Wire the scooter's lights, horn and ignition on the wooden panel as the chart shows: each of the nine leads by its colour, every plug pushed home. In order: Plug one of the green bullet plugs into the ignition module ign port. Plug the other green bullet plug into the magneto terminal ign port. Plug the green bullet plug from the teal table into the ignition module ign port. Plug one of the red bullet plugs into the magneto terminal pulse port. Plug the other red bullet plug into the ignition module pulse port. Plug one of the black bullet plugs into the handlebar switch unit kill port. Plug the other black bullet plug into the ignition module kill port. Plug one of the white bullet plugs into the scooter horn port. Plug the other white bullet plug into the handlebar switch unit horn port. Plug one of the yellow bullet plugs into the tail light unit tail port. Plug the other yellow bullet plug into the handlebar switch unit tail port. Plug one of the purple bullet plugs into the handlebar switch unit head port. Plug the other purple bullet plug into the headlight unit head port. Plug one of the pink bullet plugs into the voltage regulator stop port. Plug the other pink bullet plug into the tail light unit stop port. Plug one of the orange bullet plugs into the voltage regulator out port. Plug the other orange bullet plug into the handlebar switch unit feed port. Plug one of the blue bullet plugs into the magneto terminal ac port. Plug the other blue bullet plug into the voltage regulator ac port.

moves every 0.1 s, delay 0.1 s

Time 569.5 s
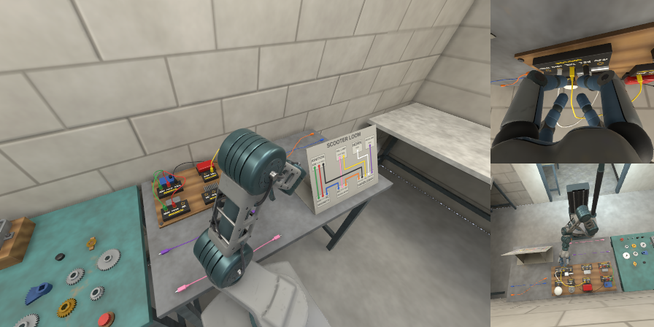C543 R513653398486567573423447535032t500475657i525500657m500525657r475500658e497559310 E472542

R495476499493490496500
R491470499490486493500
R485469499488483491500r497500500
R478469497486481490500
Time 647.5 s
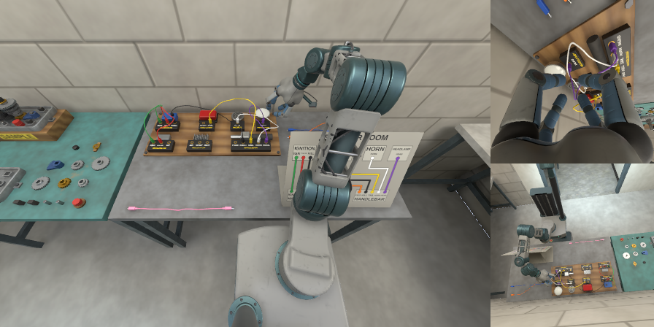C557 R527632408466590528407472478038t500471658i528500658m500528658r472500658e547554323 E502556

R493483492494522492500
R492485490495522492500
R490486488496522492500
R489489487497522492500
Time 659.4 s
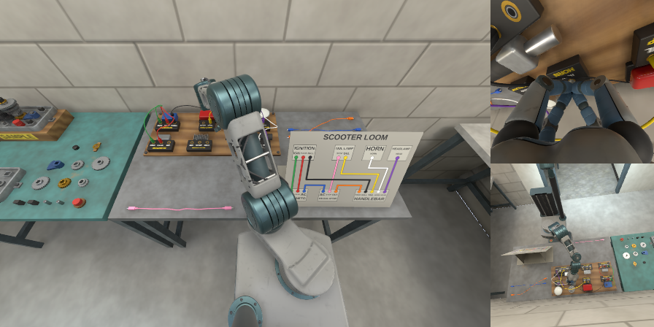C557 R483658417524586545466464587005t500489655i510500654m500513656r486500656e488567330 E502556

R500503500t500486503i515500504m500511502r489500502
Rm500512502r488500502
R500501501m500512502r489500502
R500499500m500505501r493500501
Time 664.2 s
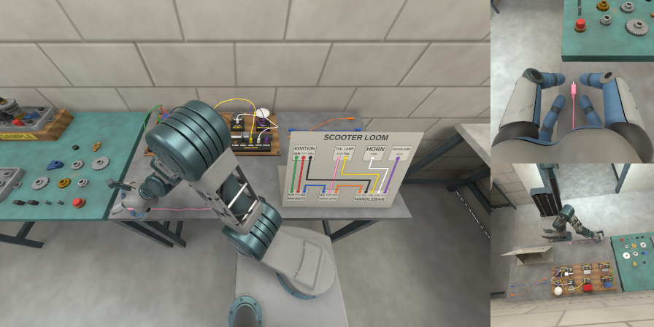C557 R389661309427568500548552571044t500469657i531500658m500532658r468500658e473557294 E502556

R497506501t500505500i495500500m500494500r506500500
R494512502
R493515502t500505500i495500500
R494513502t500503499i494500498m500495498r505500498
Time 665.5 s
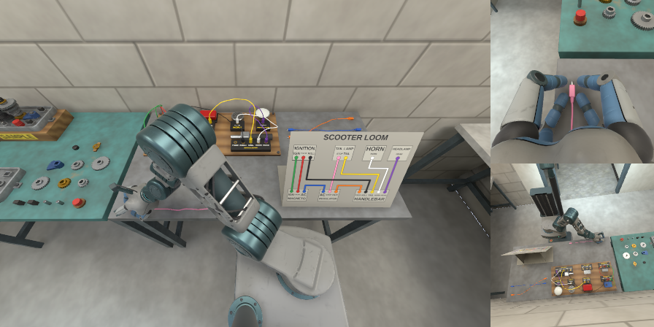C557 R386669310427568500548552571026t500477658i524500658m500522657r478500657e466562298 E502556

Rt500505500i495500500m500498500r502500500
Ri495500500m500501500r499500500
Rt500501499i498500499m500497499r503500499
Rt500502499i497500498m500494498r506500498
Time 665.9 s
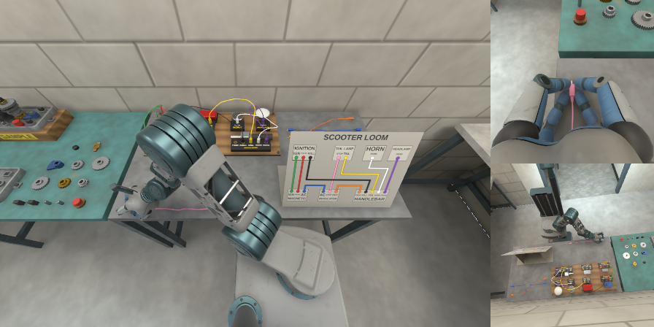C557 R386669310427568500548552571017t500484657i517500657m500520658r480500658e466562298 E502556

Rt500501499
Rr505500498
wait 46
R500501500
hold
hold
R500502500
hold
R500503500m500495498
R500504500
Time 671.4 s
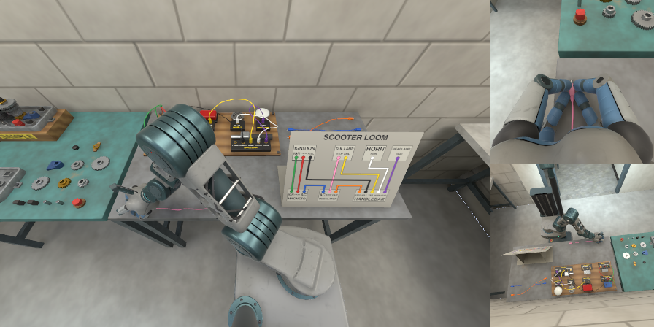C557 R386669310427568500548552571015t500485656i516500656m500518658r481500657e465562298 E502556

hold
R500501500
R500498500
R502490500
R503482500
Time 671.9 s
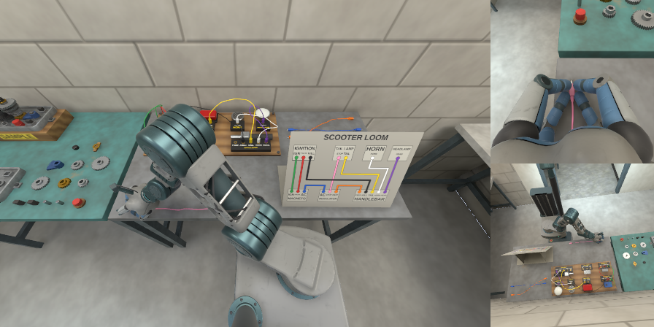C557 R386668309427568500548552571015t500485656i516500656m500519658r481500657e467561297 E502556

R505477500
R505477500
R503485500
hold
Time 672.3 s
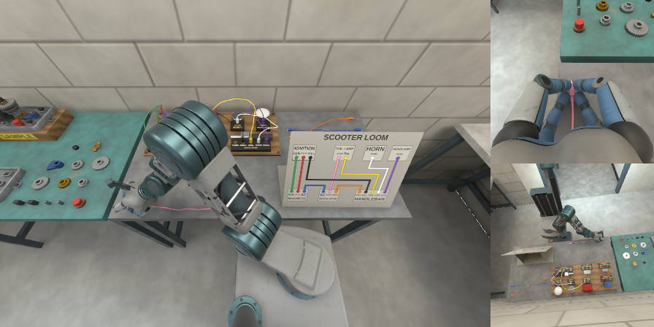C557 R388659310427568500548552571015t500485656i516500656m500519658r481500657e474557293 E502556

hold
R500500500
hold
hold
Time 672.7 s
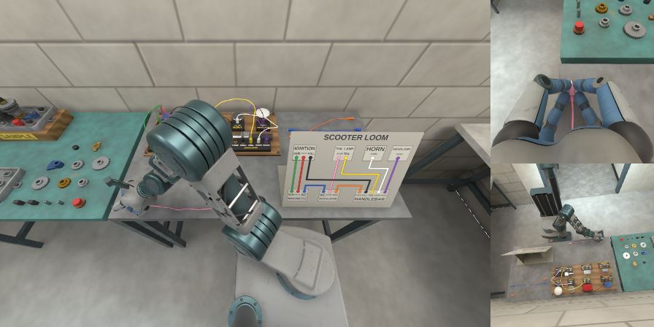C557 R388659310427568500548552571015t500485656i516500656m500519658r481500657e474557293 E502556

hold
R506489493502499495500
R513477489505498490500
R518465502509496486500
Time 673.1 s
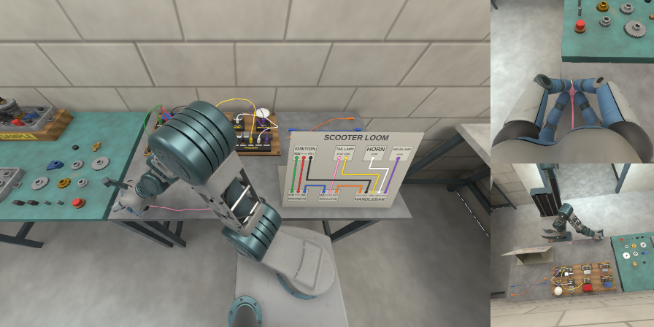C557 R391655307432573501550546573015t500485656i516500656m500519658r481500657e479554287 E502556

R521460523512495484500e530490476
R522460541514495485500
R522463546515494487500
R526467549517492489500
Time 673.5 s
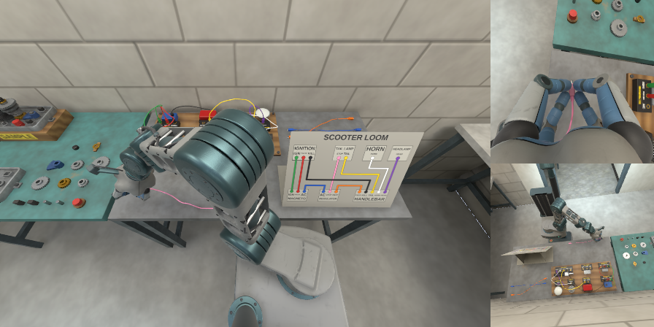C557 R400639321447584512551521583015t500485656i516500656m500519658r481500657e489550281 E502556

R531471550518490490500
R537475546518488490500
R541479545518486489500
R542482546515485487500
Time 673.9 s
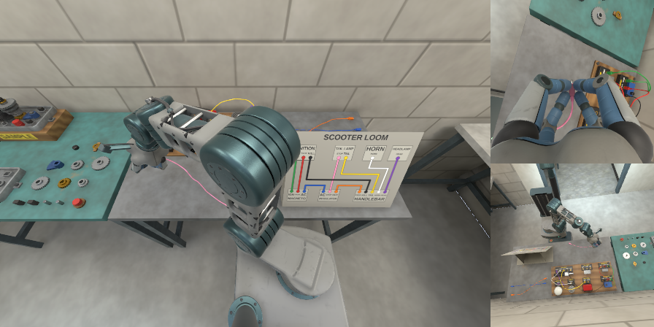C557 R416628341456586525537491593015t500485656i516500656m500519658r481500657e498550281 E502556

R539484549513486484500
R534487553511488480500
R528492553509490478500
R522500549508493476500
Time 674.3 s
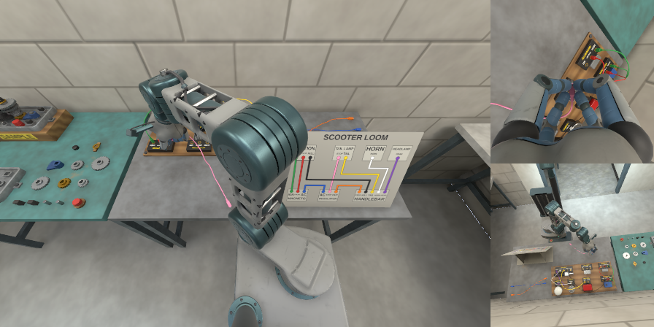C557 R431623362474591533514470594015t500485656i516500656m500519658r481500657e496550289 E502556

R516509542507495475500
R510518533508497475500
R507525526509498475500
R505531519509498475500
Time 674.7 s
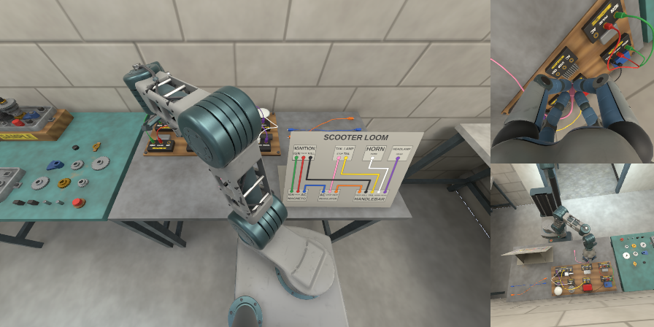C557 R437630377504591541496459591015t500485656i516500656m500519658r481500657e480556299 E502556

R502536514509498475500
R500540511511498475500
R499540507511497477500
R498537503508498484500
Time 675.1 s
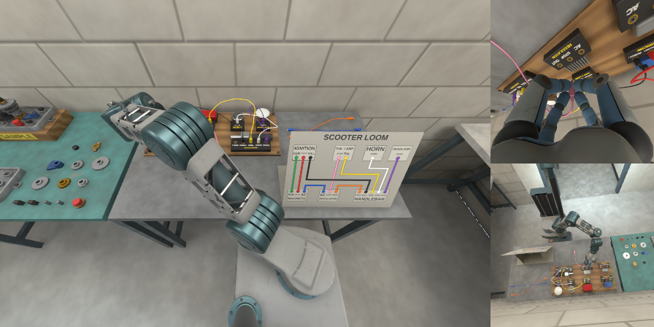C557 R438645382532579552477453585015t500485656i516500656m500519658r481500657e460569304 E502556

R498531501504499491500
R499519501502499496500
hold
hold
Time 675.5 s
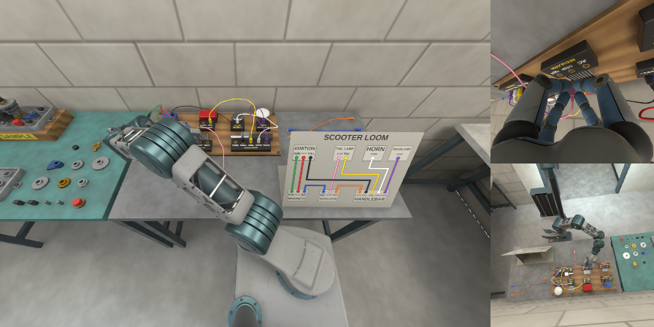C557 R438654383538574556472452583015t500485656i516500656m500519658r481500657e454576305 E502556

hold
hold
R501506500
R501512500
R501513501
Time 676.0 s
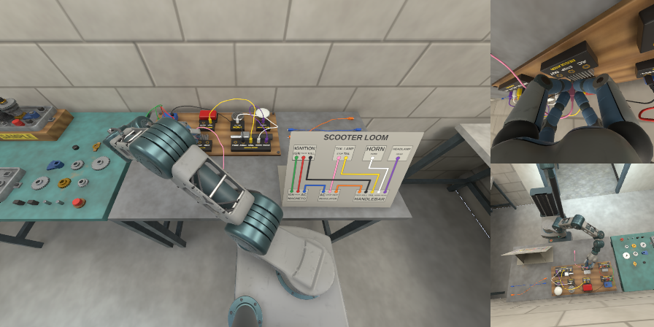C557 R438655383538574556472451583015t500485656i516500656m500519658r481500657e453576305 E502556

R500510501
R501506501
R502503502
R502501502
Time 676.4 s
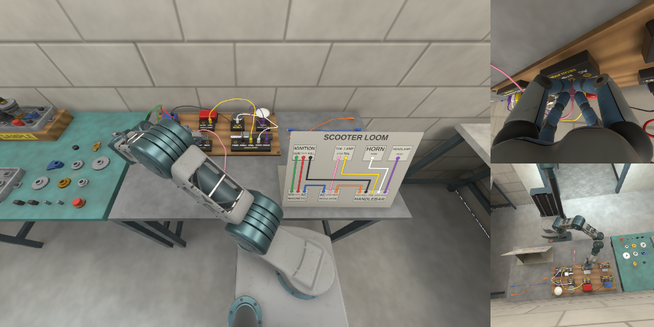C557 R438659383538574556472451583015t500485656i516500656m500519658r481500657e453577306 E502556

R501502501
hold
R499501499
hold
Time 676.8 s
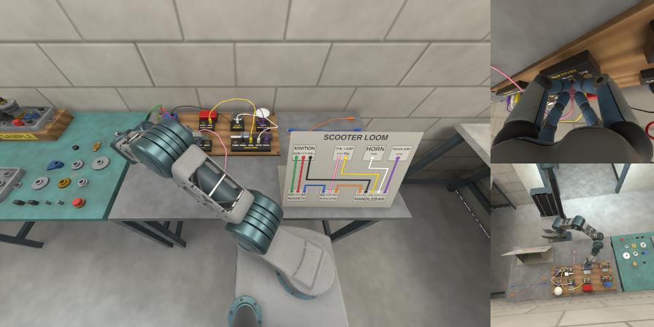C557 R439659384538574556472451583015t500485656i516500656m500519658r481500657e453577306 E502556

hold
hold
Rt500502499i497500499m500492497r508500497
Rt500509495i487500493m500482490r518500491
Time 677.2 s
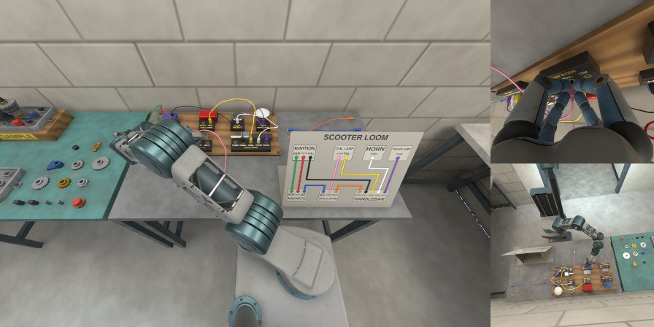C557 R438659383538574556472451583015t500485656i515500656m500519658r481500657e453577306 E502556

R501501501t500515491i477500486m500472483r528500483
Rt500515490i477500484m500469479r531500480
R501503501t500508495i488500492m500477486r523500486
R500505500t500501500i497500498m500486493r514500493
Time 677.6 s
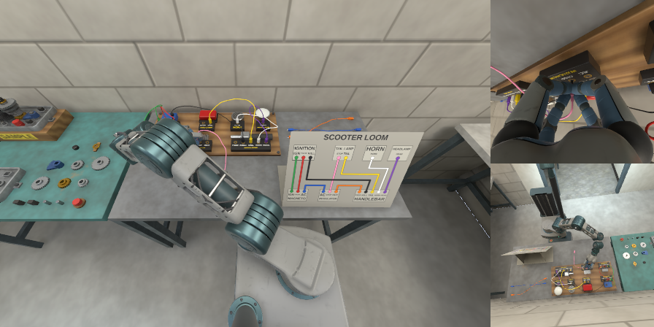C557 R438660384538574556472451583007t500491653i509500652m500517657r483500657e453577307 E502556

R500507500t500494503i506500503m500495498r505500498
R500510500t500493503i508500503m500496499r503500499
R500513500t500495502
R501512501t500502499i498500498m500489495r510500495
